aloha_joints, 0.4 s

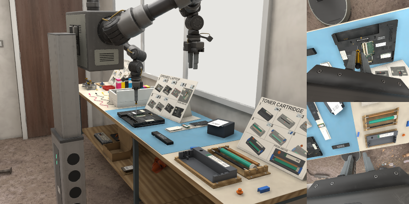R joints 128 40 -124 123 -69 20 -12, 449 -290 1242, 0 0 -100, 0 -100 0, 30. L joints 78 41 -110 114 -67 -20 132, 413 279 964, 0 0 -100, 46 89 0, 14. Torso joints 931. Base. Camera -498 -1609 1457, 47 85 -24, 88 -48 0
[1.354, 0.723, -1.922, 1.982, -1.172, -0.347, 2.309, 0.12, 2.237, 0.700, -2.157, 2.144, -1.198, 0.347, -0.204, 0.27, 0.931, 0.000, 0.000, 0.000]

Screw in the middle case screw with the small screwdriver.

[1.350, 0.722, -1.922, 1.977, -1.168, -0.348, 2.304, 0.00, 2.237, 0.700, -2.157, 2.144, -1.198, 0.347, -0.204, 0.27, 0.931, 0.000, 0.000, 0.000]
